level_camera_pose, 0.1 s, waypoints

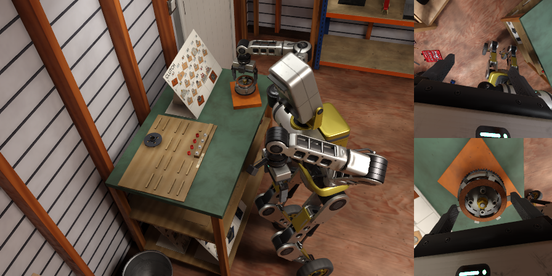R 63 1409 1641, 1 100 -1, 91 -1 -42, 107. L 110 1060 728, 0 100 0, -28 0 96, 110. Base. Camera 1527, -7 75 66, 100 10 0
R516852660501600499591499458107 L527765432500600500472500596110 B500500500

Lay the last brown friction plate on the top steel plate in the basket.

R516854660501600499591499458106
